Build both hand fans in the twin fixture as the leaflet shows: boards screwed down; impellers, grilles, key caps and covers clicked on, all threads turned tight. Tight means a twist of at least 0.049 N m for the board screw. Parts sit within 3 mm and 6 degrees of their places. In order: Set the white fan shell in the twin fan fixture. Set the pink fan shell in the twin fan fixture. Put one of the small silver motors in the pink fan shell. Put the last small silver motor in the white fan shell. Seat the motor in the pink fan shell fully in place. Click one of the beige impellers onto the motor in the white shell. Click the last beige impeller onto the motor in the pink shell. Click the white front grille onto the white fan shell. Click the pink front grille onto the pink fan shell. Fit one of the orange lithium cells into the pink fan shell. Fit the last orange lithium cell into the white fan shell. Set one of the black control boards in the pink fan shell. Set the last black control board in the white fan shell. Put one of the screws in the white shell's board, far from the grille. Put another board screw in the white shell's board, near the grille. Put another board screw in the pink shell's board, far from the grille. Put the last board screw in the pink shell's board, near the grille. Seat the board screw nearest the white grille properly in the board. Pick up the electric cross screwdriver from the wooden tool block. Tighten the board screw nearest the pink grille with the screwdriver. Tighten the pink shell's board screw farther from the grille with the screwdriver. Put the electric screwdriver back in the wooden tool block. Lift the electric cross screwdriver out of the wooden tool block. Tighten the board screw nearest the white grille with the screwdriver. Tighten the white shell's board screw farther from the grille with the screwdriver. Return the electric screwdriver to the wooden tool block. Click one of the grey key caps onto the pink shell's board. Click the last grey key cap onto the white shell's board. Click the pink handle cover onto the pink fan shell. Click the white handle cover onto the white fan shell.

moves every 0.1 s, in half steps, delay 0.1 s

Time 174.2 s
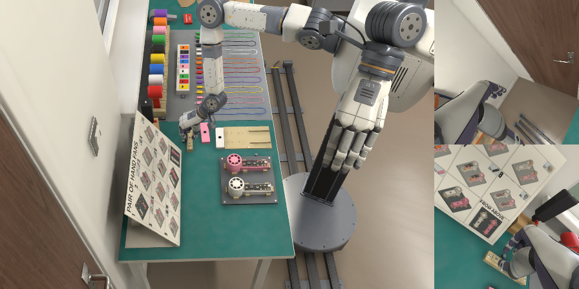C553 R481819495500600500400500495006t515531624i516562625m506544575r490540566l478539559e504697533 L562648361500600500542500591096t515512623i521394624m504394625r487393622l472396602e646636393

hold
hold
hold
hold
R500502497506500502500
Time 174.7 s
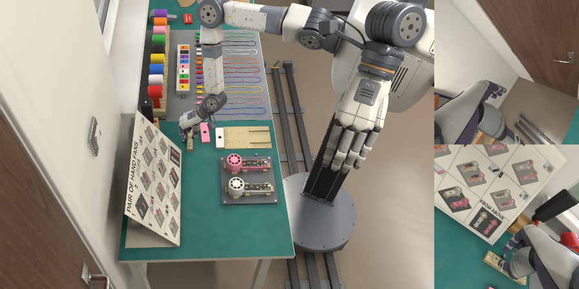C553 R480819495500600500400500495006t515531624i516562625m506544575r490540566l478539559e504697533 L562648361500600500542500591096t515512623i521394624m504394625r487393622l472396602e646636393

R500504497513500503500
R499508494523500506500
R501510493531500507500
R504512493535500508500
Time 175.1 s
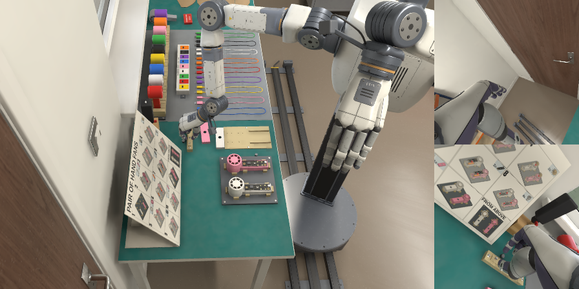C553 R480820495497599511400498495006t515531624i516562625m506544575r490540566l478539559e504700533 L562648361500600500542500591096t515512623i521394624m504394625r487393622l472396602e646636393

R502510494533500507500
R501510496527500504500
R500506497519500502500
R501504498510500503500
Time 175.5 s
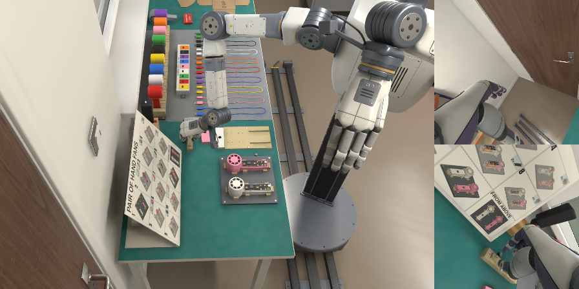C553 R480822495494595531400495494006t515531624i516562625m506544575r490540566l478539559e506710532 L562648361500600500542500591096t515512623i521394624m504394625r487393622l472396602e646636393

hold
hold
hold
R497512500
R496526499498500499500
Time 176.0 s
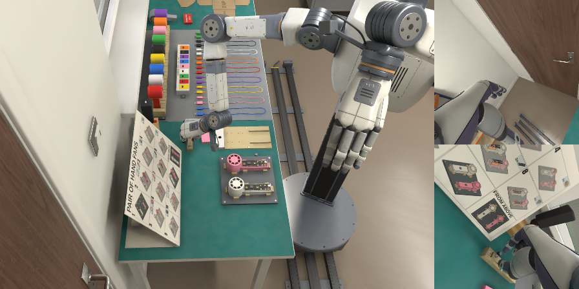C553 R481822495492594534400494494006t515531624i516562625m506544575r490540566l478539559e507713531 L562648361500600500542500591096t515512623i521394624m504394625r487393622l472396602e646636393

R498530499
R500522500
R500512500
Re498502493
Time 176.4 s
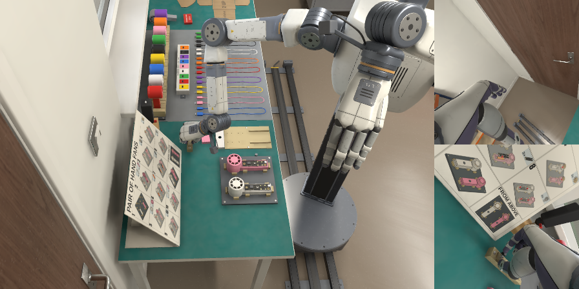C553 R480827494493594533400495494006t515531624i516562625m506544575r490540566l478539559e508717531 L561648361500600500542500591096t515512623i521394624m504394625r487393622l472396602e646636393

hold
hold
hold
hold
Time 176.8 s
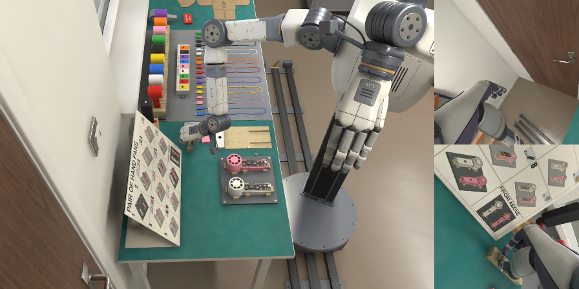C553 R480828494493594533400495494006t515531624i516562625m506544575r490540566l478539559e508717530 L562648361500600500542500591096t515512623i521394624m504394625r487393622l472396602e646636393

R502502501
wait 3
Rt500506500i500495500
hold
Rt500506500i501495500
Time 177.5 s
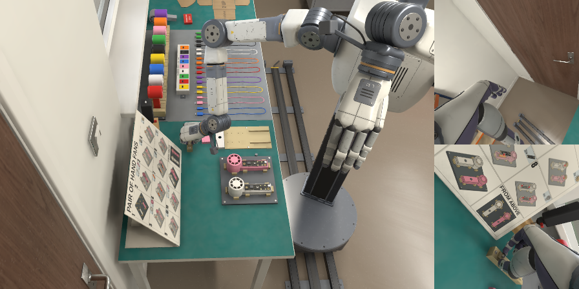C553 R480828495493594533400495494003t515533625i516560626m506544575r490540566l478539559e508717530 L562648361500600500542500591096t515512623i521394624m504394625r487393622l472396602e646636393

Rt500500499i501494500
Rt500503499i500498499
Rm500500499r500500499l501500499
Ri500500499m500500498
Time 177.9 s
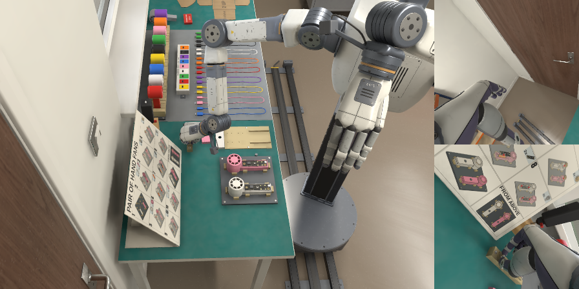C553 R480828495493594533400495494000t515535624i516556626m506544575r490540566l478539559e508717530 L562648361500600500542500591096t515512623i521394624m504394625r487393622l472396602e646636393

R500500500
Rr500500499
hold
R500500500
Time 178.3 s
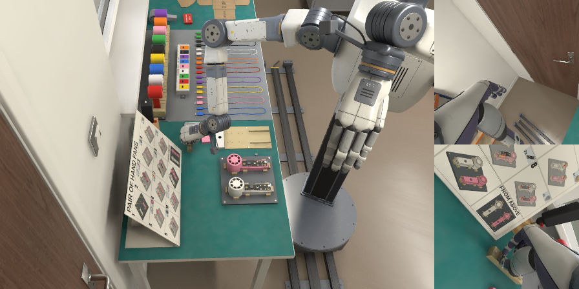C553 R480828495493594533400495494000t514536624i516557625m506544573r490540565l479539559e508717530 L562648361500600500542500591096t515512623i521394624m504394625r487393622l472396602e646636393

hold
R500498500
hold
hold
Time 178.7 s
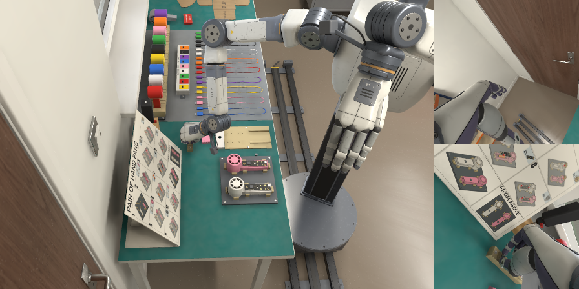C553 R480827495493594533400495494000t515536624i516557625m506544573r490540565l479539559e508717530 L562648361500600500542500591096t515512623i521394624m504394625r487393622l472396602e646636393

R500498500i500499500
R500496500
R500492500
R500490500i500498499
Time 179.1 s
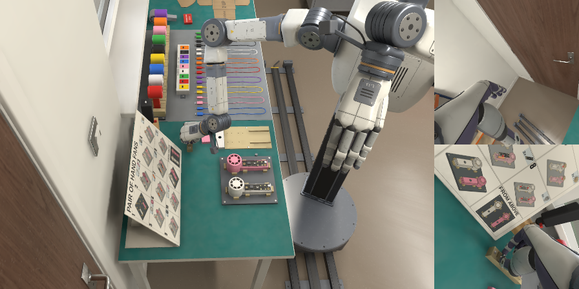C553 R480827494493594533400495494000t515537624i516557626m506544573r490540565l479539559e508716530 L562648361500600500542500591096t515512623i521394624m504394625r487393622l472396602e646636393

R500490500
hold
hold
Ri500499500
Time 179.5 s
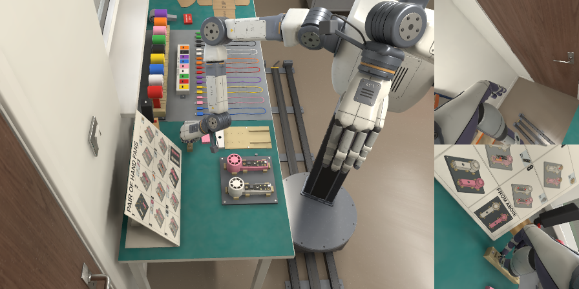C553 R480825495493594533400495494000t515536624i516556625m506544573r490540565l479539559e507715530 L562648361500600500542500591096t515512623i521394624m504394625r487393622l472396602e646636393

hold
R507494495
R516484487
R536470472
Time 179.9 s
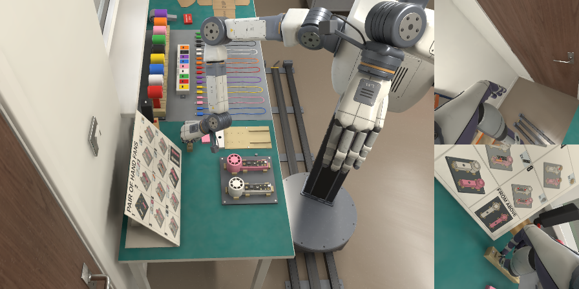C553 R481825494493594533400495494000t515536624i516556626m506544573r490540565l479539559e507715530 L561648361500600500542500591096t515512623i521394624m504394625r487393622l472396602e646636393

R561462457501500498500
R580458444
R587460437500502497500
R590466437
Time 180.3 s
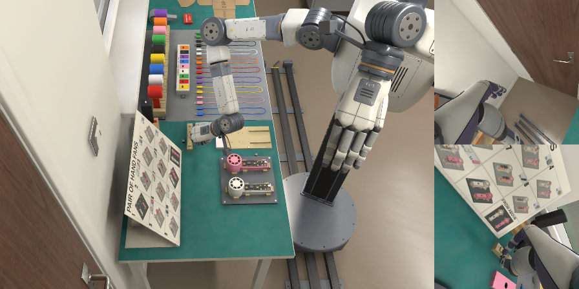C553 R494817485494594534400495494000t515536624i516556626m506544573r490540565l479539559e507715530 L562648361500600500542500591096t515512623i521394624m504394625r487393622l472396602e646636393

R593472434500500497500
R594482435
R593490434501500498500e527578457
R596498433e533582450
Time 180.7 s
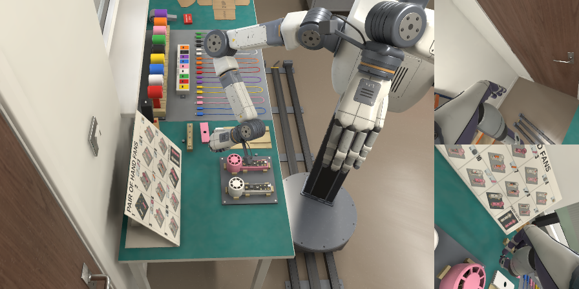C553 R512812472495594533400497494000t515536624i516556626m506544573r490540565l479539559e510725526 L562648361500600500542500591096t515512623i521394624m504394625r487393622l472396602e646636393

R595502431501500498500e540584442
R594506432500500497500e549582440
R596512433e553578435
R589516438500500497500e537554419
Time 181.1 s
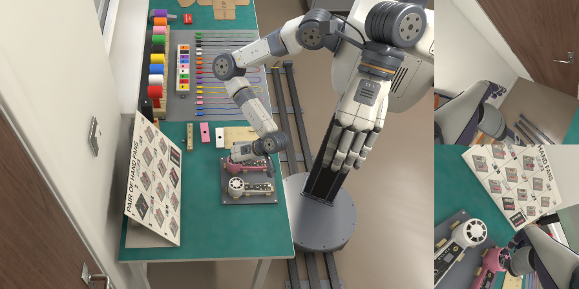C553 R531812459496594533400498495000t515536624i516556626m506544573r490540565l479539559e518742515 L562648361500600500542500591096t515512623i521394624m504394625r487393622l472396602e646636393

R580520444e504516390
R567520449e485490376
R566522451e497490377
R570524449e522504391
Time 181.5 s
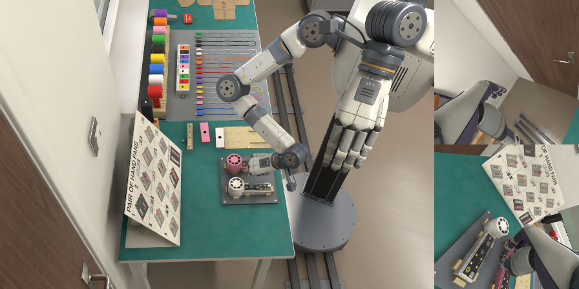C553 R547816448496594533400498494000t515536624i516556626m506544573r490540565l479539559e521747495 L562648362500600500542500591096t515512623i521394624m504394625r487393622l472396602e646636393

R561526457e530512422
R540528473500500497500
R517522488
R504512498
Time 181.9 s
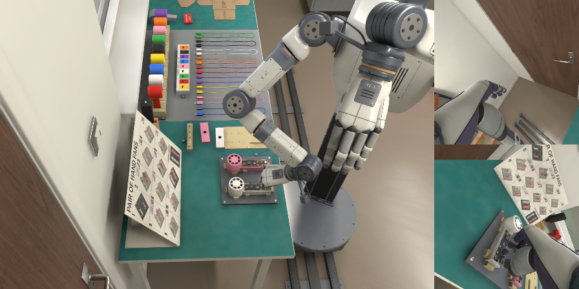C553 R557821440497594534400499494000t515536624i516556626m506544573r490540565l479539559e526749479 L562648361500600500542500591096t515512623i521394624m504394625r487393622l472396602e646636393

hold
hold
hold
R503500497
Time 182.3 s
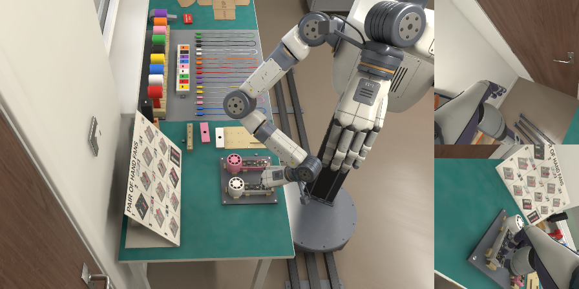C553 R558822440498594533400500494000t515536624i516556626m506544573r490540565l479539559e527750478 L561648362500600500542500591096t515512623i521394624m504394625r487393622l472396602e646636393

R502502494
hold
R498502499
hold
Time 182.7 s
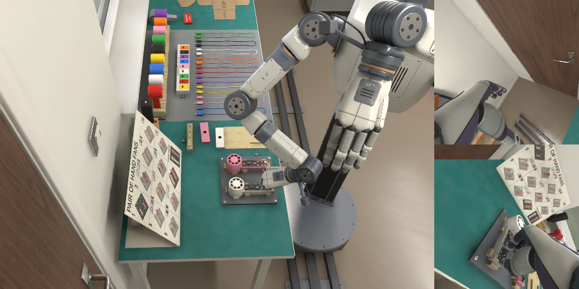C553 R558823439498594533400500494000t515536624i516556626m506544573r490540565l479539559e527750478 L562648361500600500542500591096t515512623i521394624m504394625r487393622l472396602e646636393

hold
hold
hold
R502500501
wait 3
R500502500
hold
R500504500
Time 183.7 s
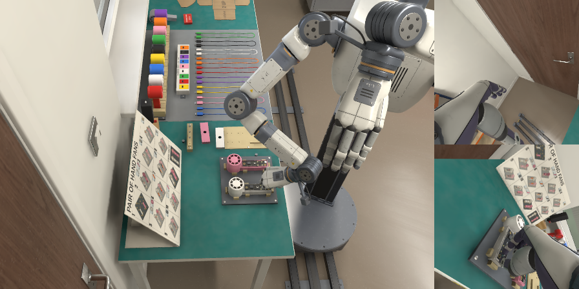C553 R558823440498594533400500494000t515536624i516556626m506544573r490540565l479539559e528750478 L562648361500600500542500591096t515512623i521394624m504394625r487393622l472396602e646636393

R500504500
R500504500
hold
hold
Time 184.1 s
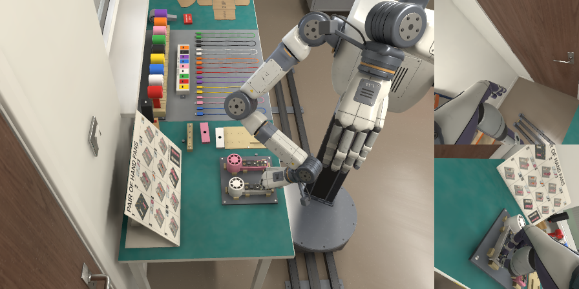C553 R558824440498594533400500494000t515536624i516556626m506544573r490540565l479539559e528750478 L562648361500600500542500591096t515512623i521394624m504394625r487393622l472396602e646636393

hold
hold
R500502500
hold
hold
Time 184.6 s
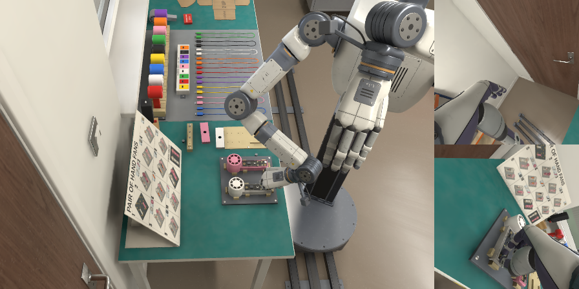C553 R558824440498594533400500494000t515536624i516556625m506544573r490540565l479539559e528750478 L562648361500600500542500591096t515512623i521394624m504394625r487393622l472396602e646636393

R500498500
R500496500
hold
R499498502
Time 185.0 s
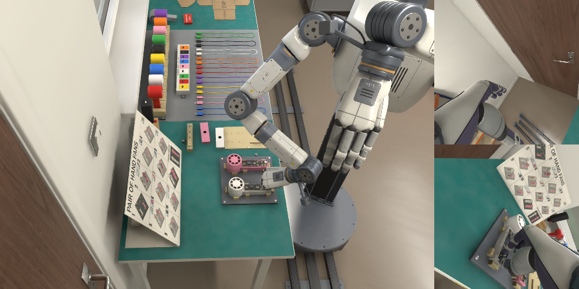C553 R558823440498594533400500494000t515536624i516556626m506544573r490540565l479539559e528750478 L562648361500600500542500591096t515512623i521394624m504394625r487393622l472396602e646636393

hold
hold
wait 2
R500502500
R500504500
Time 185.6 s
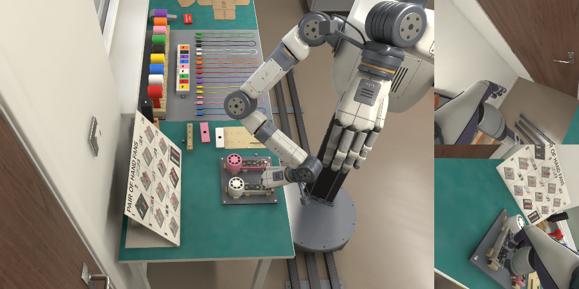C553 R558823440498594533400500494000t515536624i516556626m506544573r490540565l479539559e528750478 L562648361500600500542500591096t515512623i521394624m504394625r487393622l472396602e646636393

R500504500
hold
hold
R500502500
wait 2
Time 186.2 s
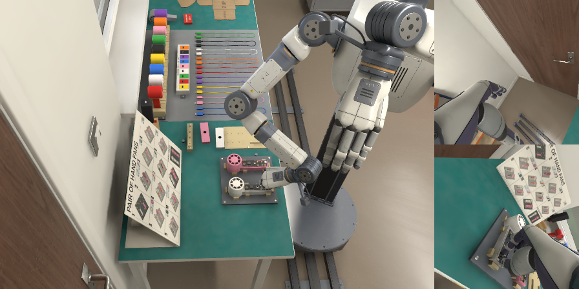C553 R558824440498594533400499494000t515536624i516556625m506544573r490540565l479539559e528750478 L562648361500600500542500591096t515512623i521394624m504394625r487393622l472396602e646636393

Rt500501500
Rt500499500i500499500
Rt500498500i500502500
Rt500496500i499504500
Rt500497500
